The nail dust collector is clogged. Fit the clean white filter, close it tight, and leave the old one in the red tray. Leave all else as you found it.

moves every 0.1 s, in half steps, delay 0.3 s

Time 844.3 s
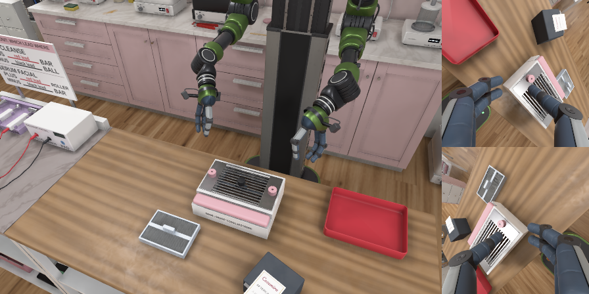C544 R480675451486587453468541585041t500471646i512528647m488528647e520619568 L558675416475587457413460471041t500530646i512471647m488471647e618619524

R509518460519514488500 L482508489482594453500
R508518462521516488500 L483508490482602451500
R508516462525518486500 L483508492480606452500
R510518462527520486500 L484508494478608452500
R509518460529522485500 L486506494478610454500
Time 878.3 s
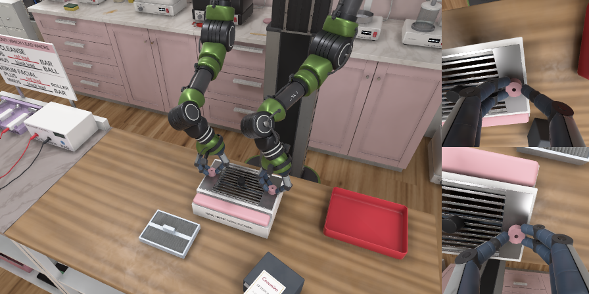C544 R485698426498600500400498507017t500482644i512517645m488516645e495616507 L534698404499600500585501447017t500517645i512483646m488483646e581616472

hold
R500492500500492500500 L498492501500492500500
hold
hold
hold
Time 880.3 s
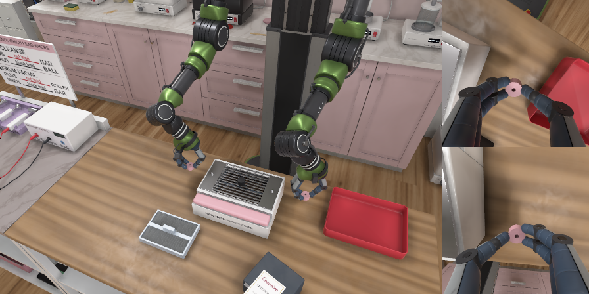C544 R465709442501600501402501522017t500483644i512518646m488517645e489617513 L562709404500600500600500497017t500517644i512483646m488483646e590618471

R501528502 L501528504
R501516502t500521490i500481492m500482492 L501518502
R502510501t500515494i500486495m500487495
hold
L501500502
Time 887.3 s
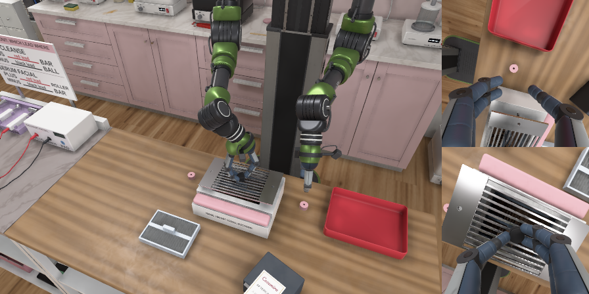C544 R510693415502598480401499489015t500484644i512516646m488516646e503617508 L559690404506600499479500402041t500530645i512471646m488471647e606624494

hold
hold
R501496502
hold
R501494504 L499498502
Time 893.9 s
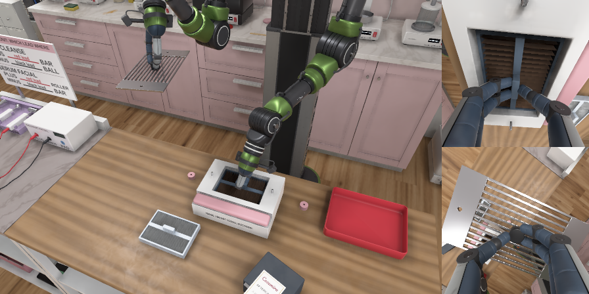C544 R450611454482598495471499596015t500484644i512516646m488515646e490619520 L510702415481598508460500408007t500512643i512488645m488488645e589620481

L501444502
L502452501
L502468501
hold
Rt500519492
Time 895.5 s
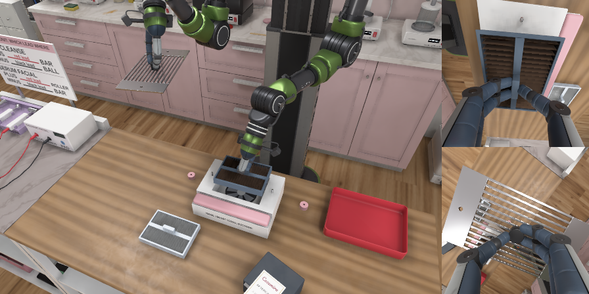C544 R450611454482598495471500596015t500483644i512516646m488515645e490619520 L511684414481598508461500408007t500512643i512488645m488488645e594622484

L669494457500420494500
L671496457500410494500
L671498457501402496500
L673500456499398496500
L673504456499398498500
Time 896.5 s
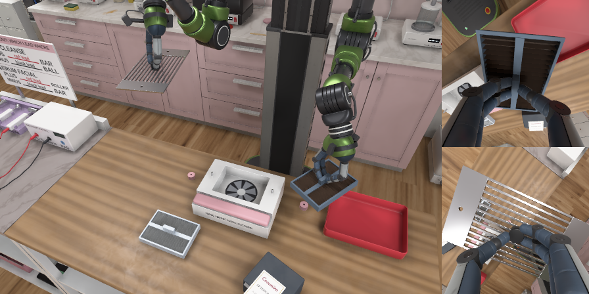C544 R450610454482598495471500596015t500483644i512516646m488515645e490619520 L573679396485598492558502419007t500511643i512488645m488488645e607624495

L607592473498458501500
L568590484498476501500
L538576493
R501498504 L516550499
hold
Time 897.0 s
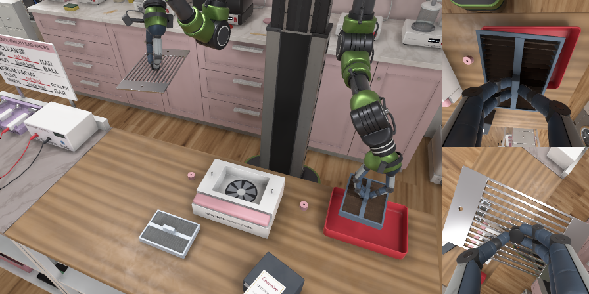C544 R450610454482598495471500596015t500483644i512516646m488515645e490619520 L600688389487598484588504452007t500511643i512488645m488488645e607623490

L502508501
hold
hold
L499514498
L497528497
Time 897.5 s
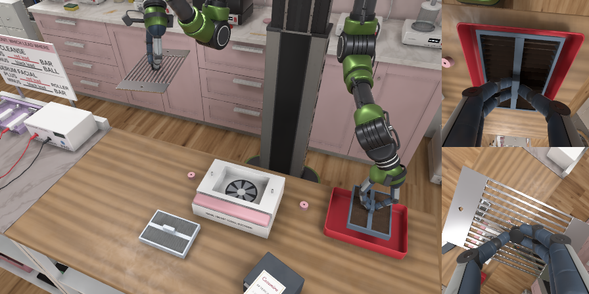C544 R450611454482598495471499596015t500483644i512516646m488515645e490619520 L607700387488598483591503459007t500511643i512488645m488488645e607623487

L498544499
L498552501
L500550500
L501546502
L501538502
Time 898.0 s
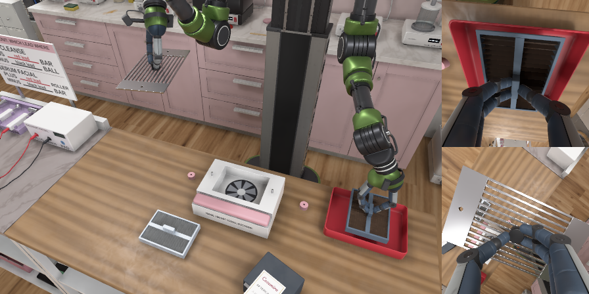C544 R450611454482598495471499596015t500483644i512516646m488515645e490619520 L606705386489598483591503459007t500511643i512488645m488488645e606623486

L501530502
hold
L501508502
hold
L501500504
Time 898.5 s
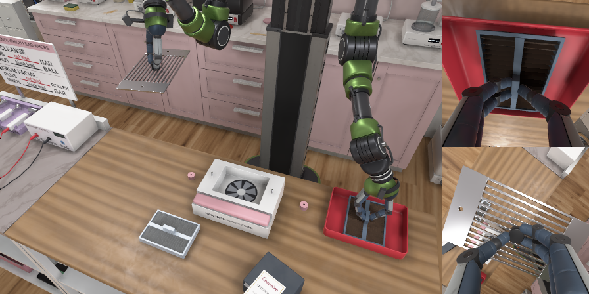C544 R450611454481598495471499596015t500483644i512516646m488515645e490619520 L606713386489598483591503458007t500511643i512488645m488488645e606622482

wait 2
Lt500493497i500506498m500506498
Lt500501500i500501500m500501500
Lt500502500i500499500m500499500
L501496502t500503500i500497500m500497500
L501480502t500503500i500496500m500496500
L498458501t500509501i500491500m500491500
L485432500t500513502i500487501m500487501
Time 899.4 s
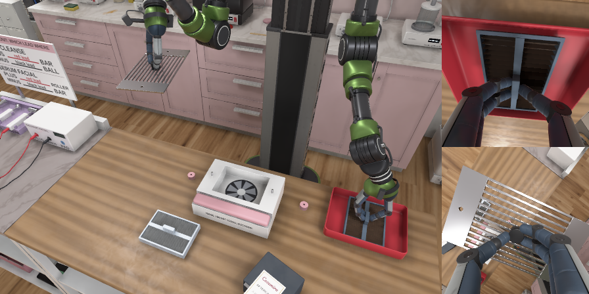C544 R450611454482598495471499596015t500483644i512516646m488515645e490619520 L606714386489598483591503459009t500513644i512487646m488487646e606622481

L466414499498502501500t500512502
L433406499496506499500t500508501i500492501m500492501
L400406500491512498500t500504500
L375410499487518498500
L360416499482524497500t500501500
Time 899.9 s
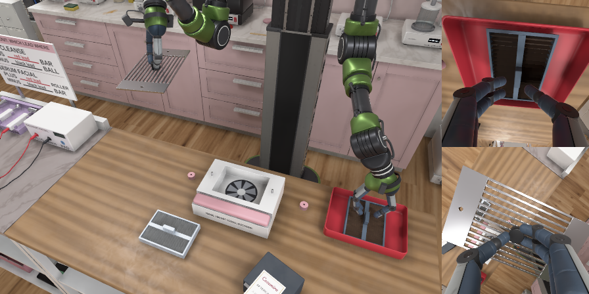C544 R450611454481598495471499596015t500483644i512516646m488515645e490619520 L605707386489598482591503459030t500524645i512477646m488477646e606623485

L354420499476532497500
L354420499472538498500
L354420499470542498500
L354420499470546498500
L354420499470550498500
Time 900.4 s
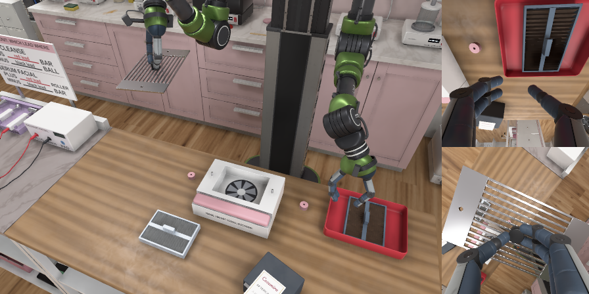C544 R450611454481598495471499596015t500483644i512516646m488515645e490619520 L581688385488596475585496448041t500530645i512471647m488471647e605623489

L354420499472552498500
L353420497476556495500
L353420497479556492500
L353420497483558490500
L353418497488558489500
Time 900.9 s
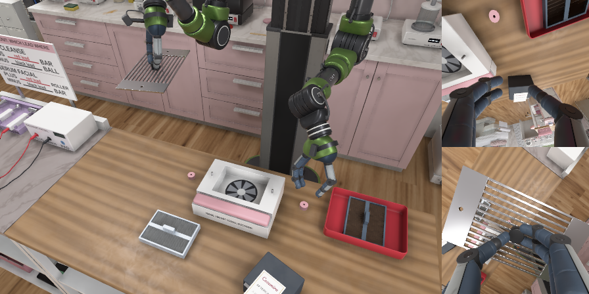C544 R450611454481598495471499596015t500483644i512516646m488515645e490619520 L552673385480590461565482426041t500530645i512471647m488471647e603623490

L355418494496558487500
L355418494501558483500
L354418492507558481500
L352416493513558482500
L354416492520556482500
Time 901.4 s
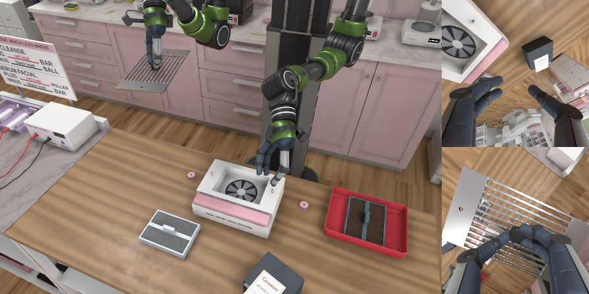C544 R450611454482598495471499596015t500483644i512516646m488515645e490619520 L526659384472587460535470411041t500530645i512471647m488471647e594622483

L352414493524554483500
L354414492527550484500
L354414492529546483500
L354414492527540486500
L357416494524534489500
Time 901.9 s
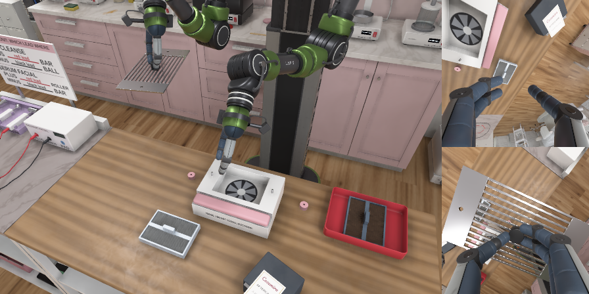C544 R450611454481598495471499596015t500483644i512516646m488515645e490619520 L494642383472594481491477403041t500530645i512471647m488471647e574612467

L365420495519526493500
L380428497513518496500
L406440500
L432456501
L461472501
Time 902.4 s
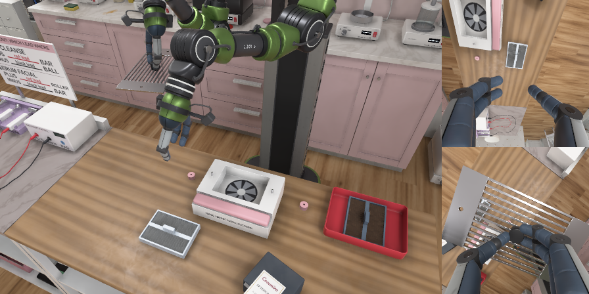C544 R450611454482598495471499596015t500483644i512516646m488515645e490619520 L465627381480598504464497407041t500530645i512471647m488471647e549586450

hold
hold
L502496501500500500500
hold
hold
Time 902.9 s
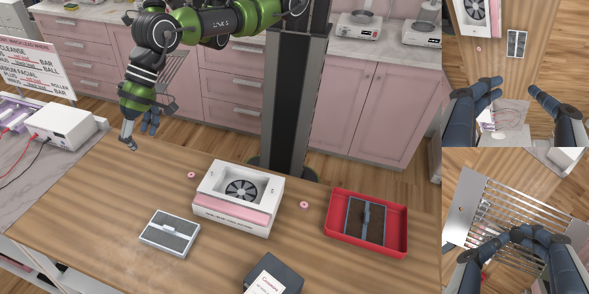C544 R450611454482598495471500596015t500483644i512516646m488515645e490619520 L450618381481598508460500408041t500530645i512471647m488471647e538566445

L505498503
hold
hold
L509496504
L511496503
hold
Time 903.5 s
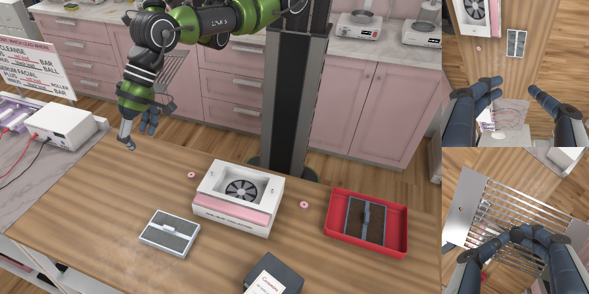C544 R450611454482598495471500596015t500483644i512516646m488515645e490619520 L450618381481598508460500408041t500530645i512471647m488471647e537565445

hold
hold
hold
L505498503
R504502501 L505502503
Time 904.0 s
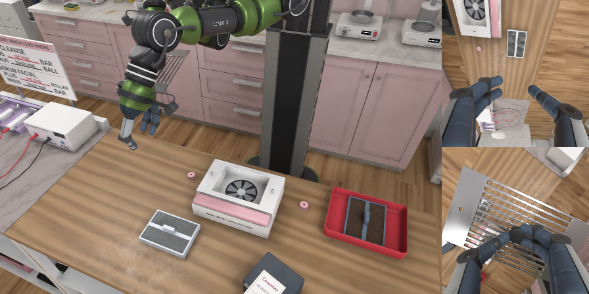C544 R450611454482598495471500596015t500483644i512516646m488515645e490619520 L451618381481598508460500408041t500530645i512471647m488471647e538566445

R504508501e497510497 L505510503e499506498
R504518501e497520497 L505518503e499516498
R502528501e496532495 L505528503e499528496
R502536501e497540497 L505536503e499534496
R502546501e498548499 L505546503e499540496
R502554501e500554500 L505556503e499546496
R505564503e503558503 L505564503e499550496
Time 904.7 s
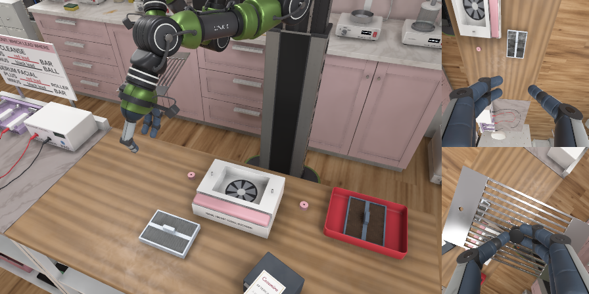C544 R450613454482598495471500596015t500483644i512516646m488515645e490622520 L451621381481598508460500408041t500530645i512471647m488471647e538569445

R505566503e504560505 L505566503e499552496
R505560503e501558502 L505560503e499550496
R502554501e499556498 L505556503e499550496
R502552501e497554497 L504552501e499548496
R502554501e497556497 L504554501e499548496
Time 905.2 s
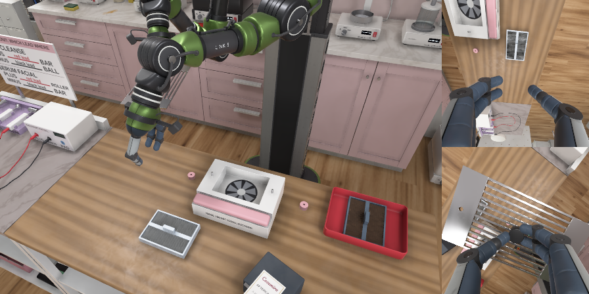C544 R450625454482598495471500596015t500483644i512516646m488515645e491633521 L451632381481598508460500408041t500530645i512471647m488471647e538579445

R504556501e499558496 L504554501e499550496
R504556501e499558496 L505556503e499552496
R504554501e497558497 L503554503e499552498
R502554501e497558497 L503556503e499552498
R502556501e499558498 L503558503e499552498
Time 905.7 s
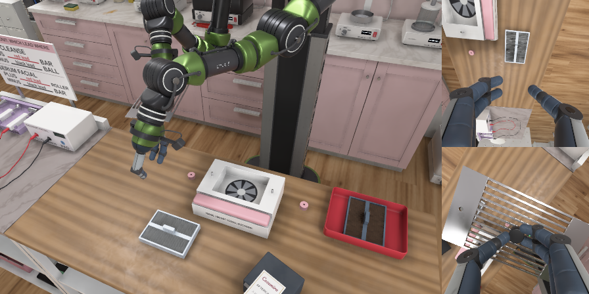C544 R450636454482598495471500596015t500483644i512516646m488515645e491644521 L451644381481598508460500408041t500530645i512471647m488471647e538590445

R502556501e499558498 L505556503e499552496
R502554501e499556498 L505554503e499552496
R504552501e497556497 L505554503e499550496
R504552501e497556497 L504552501e499550496
R504556501e499558498 L504556501e499550496
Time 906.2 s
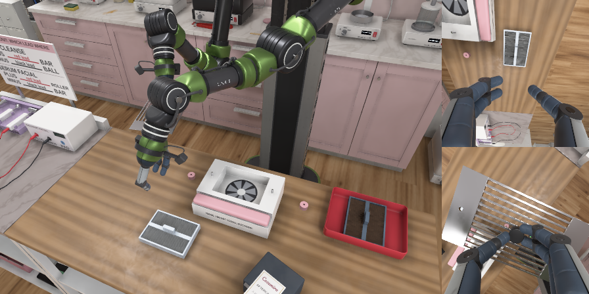C544 R450648454482598495471500596015t500483644i512516646m488515645e491655521 L451655381481598508460500408041t500530645i512471647m488471647e538602445

R502554501e498558499 L504554501e499552496
R502558501e499558498 L505558503e499552498
R502554501e498556499 L505556503e499552498
R502554501e499556498 L503554503e499550498
R502554501e499556498 L503554503e499550498
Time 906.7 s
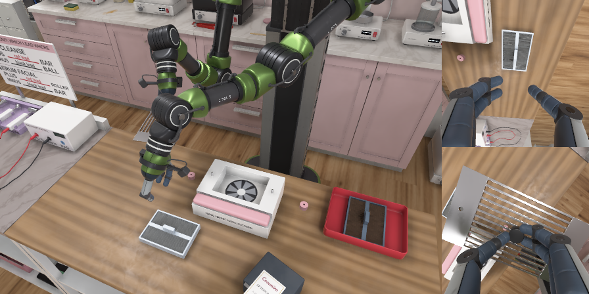C544 R450659454482598495471500596015t500483644i512516646m488515645e491667521 L451667381481598508460500408041t500530645i512471647m488471647e538613445

R502552501e497556497 L502552501e499550496
R502554501e497558497 L504554501e499552496
R502554501e497558497 L504554501e499554496
R504556501e499558498 L505558503e499554498
R504556501e499558498 L505558503e499552498
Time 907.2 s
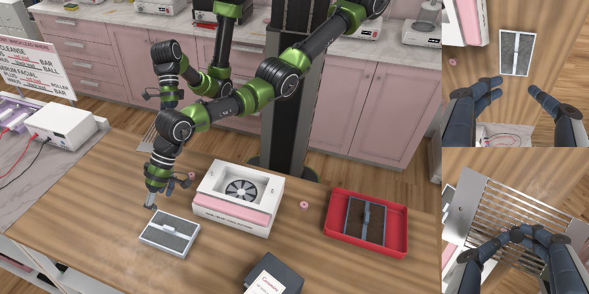C544 R450670454482598495471500596015t500483644i512516646m488515645e491678521 L451678381481598508460500408041t500530645i512471647m488471647e538624445

R504556501e500558500 L503558503e499552498
R502556501e499558498 L503556503e499552498
R502554501e497558497 L502554501e499552498
R502554501e497558497 L504554501e499554498
R502554501e497558497 L504554501e499554498
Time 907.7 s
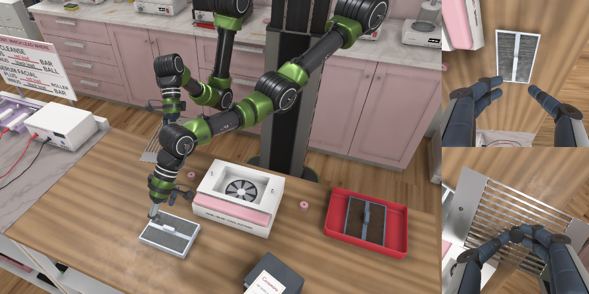C544 R450680454482598495471500596015t500483644i512516646m488515645e491689521 L451688381481598508460500408041t500530645i512471647m488471647e538636445

R502554501e497558497 L504554501e499554498
R502550501e496558495 L505552503e499554498
R502544501e493554490 L503544503e499552498
R502534501e493544492 L503536503e499542498
R502524501e496532495 L503526503e499528498
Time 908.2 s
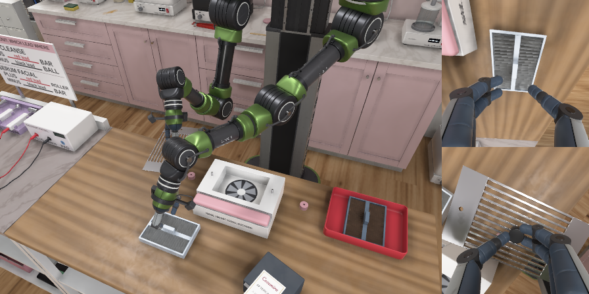C544 R450692454482598495471500596015t500483644i512516646m488515645e491701521 L451699381481598508460500408041t500530645i512471647m488471647e538647445

R502514501e497518497 Le499514498
L504506501
hold
hold
hold
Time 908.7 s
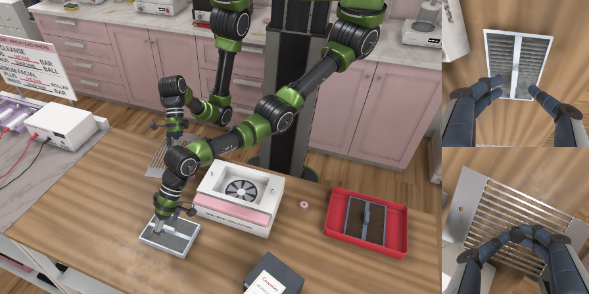C544 R450700454482598495471500596015t500483644i512516646m488515645e490709520 L451708381481598508460500408041t500530645i512471647m488471647e538656445

L504510505t500496500i500505500m500504500
L504518507t500495500m500505500
L504530507t500495500i500506500m500505500
L504532505499502502500t500495500i500506500m500505500
L503530503t500495500i500505500m500505500
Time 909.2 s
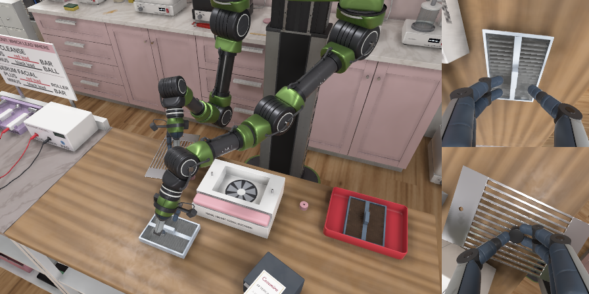C544 R450700454482598495471500596015t500483644i512516646m488515645e490709520 L451709381481598508460500408038t500528645i512473647m488473647e538656445

L503522503t500498500i500502500m500502500
L502514501t500492497i500506498m500506498
L502506501500500500500t500497499i500503499m500503499
Lt500491497i500508498m500507498
Lt500501500i500501500m500500501
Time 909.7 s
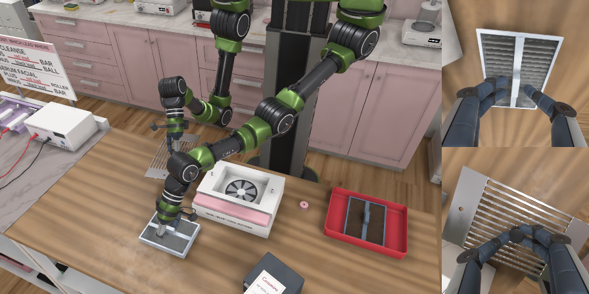C544 R450701454482598495471500596015t500483644i512516646m488515645e490709520 L451714382481598508459499409025t500522645i512480647m488479647e539658445

Lt500503502i500497501m500498501
L505498503
Li500497501
hold
hold
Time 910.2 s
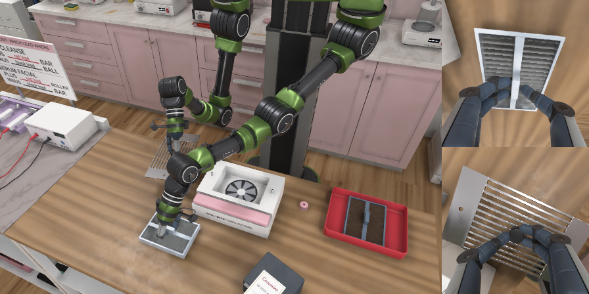C544 R450701454482598495471500596015t500483644i512516646m488515645e490709520 L451715382481598508459500409019t500518644i512483646m488482646e538658445

hold
hold
L502498501
Li500499500
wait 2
L502498501t500495500i500503501m500503501
Li500504501m500504501
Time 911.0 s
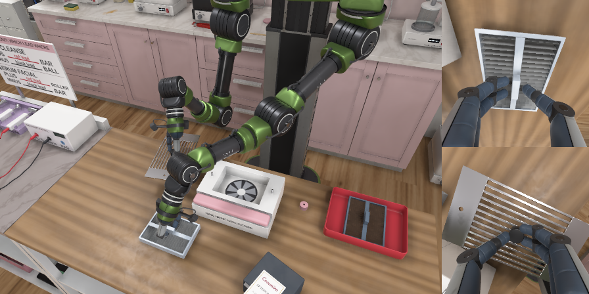C544 R450701454482598495471500596015t500483644i512516646m488515645e490709520 L451715382481598508459500409022t500520646i512482646m488481646e538658445

Lt500495500i500505500m500505500
Lt500494500i500506500m500506500
Lt500495500i500506500m500506500
Lt500494500i500506500m500506500
Lt500496499i500503499m500503499
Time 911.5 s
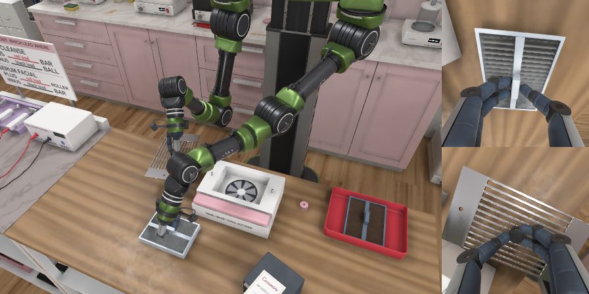C544 R450701454482598495471500596015t500483644i512516646m488515645e490709520 L451715382481598508459500409013t500515646i512484647m488485647e538657445

L502496501t500489495i500508496m500509496
L502482501t500483490i500513493m500514493
L503466503t500481489i500515493m500516492
L503452503i500516494m500516493
L503452503t500484493i500514495m500514494
L505464503t500488495i500511496m500512495
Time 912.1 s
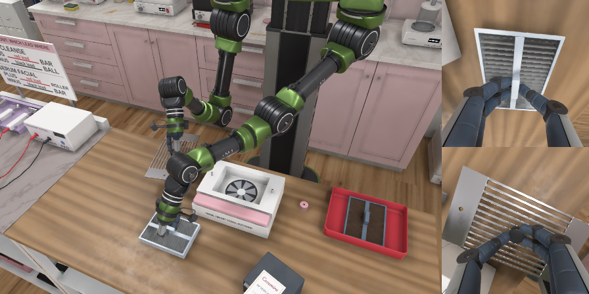C544 R450701454482598495471500596015t500483644i512516646m488515645e490709520 L451715382481598508459500409007t500511645i512487647m488488647e538657445

L504478501t500487495i500512495
Lt500485493i500514494m500514494
Lt500483492i500515494m500515494
Lt500482491i500516493m500516493
hold
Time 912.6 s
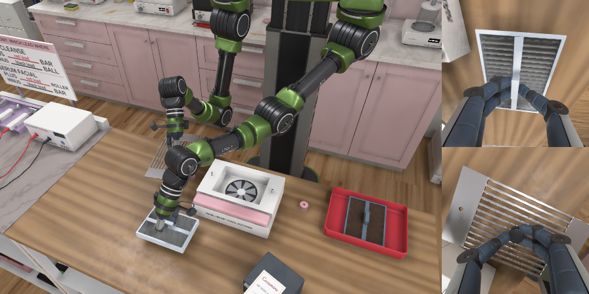C544 R450701454482598495471500596015t500483644i512516646m488515645e490709520 L451708382481598508459500409007t500511645i512487647m488488647e538658445

hold
R502492501 L503494503
R502486501e499488498 L503486503e498482499
R502476501e499478498 L503476503e498472499
R504466501e500466500 L502466501e499460496
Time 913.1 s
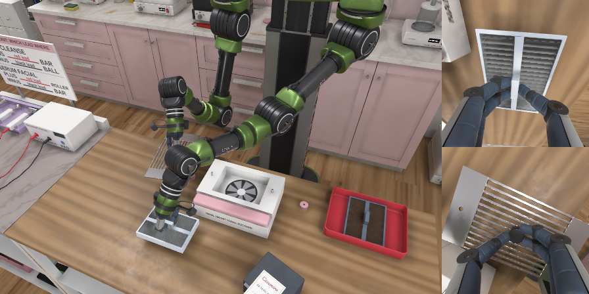C544 R450701454482598495471500596015t500483644i512516646m488515645e490709520 L451707382481598508459500409006t500511645i512488647m488488647e538657445

R504456501e500458500 L504456501e499452496
R504446501e499450498 L504446501e499444496
R502436501e496442495 L504438501e499438496
R502428501e493438492 L503430503e497434497
R502428501e493438492 L503430503e497434497
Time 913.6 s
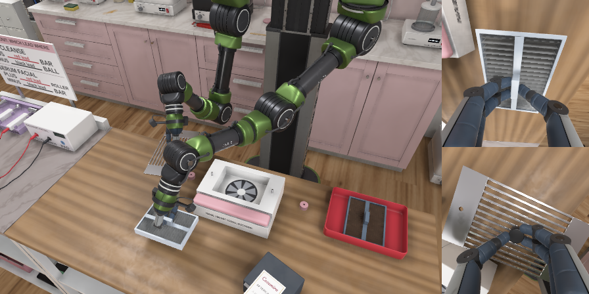C544 R450695454482598495471500596015t500483644i512516646m488515645e490705520 L451702382481598508459500409006t500511645i512488647m488488647e538653445

R502432501e494438493 L503430503e497434497
R502436501e497440497 L504434501e499436496
R502438501e498440499 L504436501e499436496
R502438501e499440498 L504438501e499434496
R502438501e499440498 L505438503e499434498
